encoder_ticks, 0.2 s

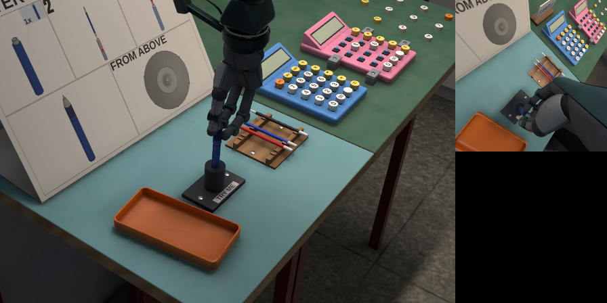R joints -8 20 96 64 94, 554 102 120, -5 60 -80, 5 -80 -60, 9, tips 16 34 124, 22 60 125, 4 55 124. Torso joints 489. Camera 70 752 735, 45 -63 -63, -79 -61 5
1957,2278,3141,2776,3118,9,16,34,124,22,60,125,4,55,124,489

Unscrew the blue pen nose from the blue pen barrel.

1961,2309,3095,2788,2795,0,16,49,118,21,49,121,4,50,122,489
